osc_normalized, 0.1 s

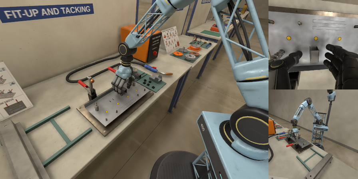R 583 -372 883, 6 10 -99, 58 81 12, 74, tips 0 -49 176, 30 48 178, 0 48 178, -30 48 178. Base. Camera 472 284 1433, 4 -77 -64, -99 -10 5

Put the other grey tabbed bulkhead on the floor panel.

[0.000, 0.000, 0.033, 0.000, 0.000, 0.000, 0.03, 0.000, 0.000, 0.000, 0.000, 0.000, 0.000, 0.000, 0.000, 0.000, 0.000, 0.000, 0.000, 0.000, 0.000, 0.000]
